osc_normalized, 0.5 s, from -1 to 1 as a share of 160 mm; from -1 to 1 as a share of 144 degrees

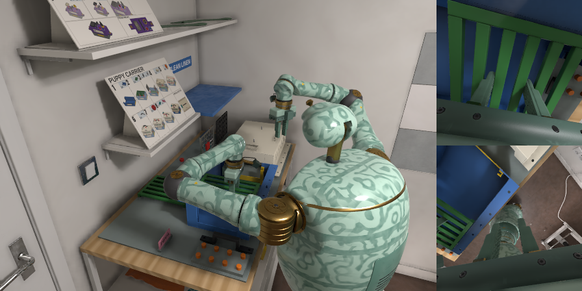R 440 -172 1197, 0 1 -100, -3 -100 -1, 29. L 420 98 1022, -2 0 -100, -56 83 1, 47. Base. Camera -348 722 1728, 73 -52 -45, -59 -81 -1

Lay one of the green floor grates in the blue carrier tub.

[0.000, 0.000, 0.000, 0.000, 0.000, 0.000, 0.47, -0.001, 0.004, -0.455, 0.002, 0.000, 0.000, 0.33, 0.000, 0.000, 0.000]
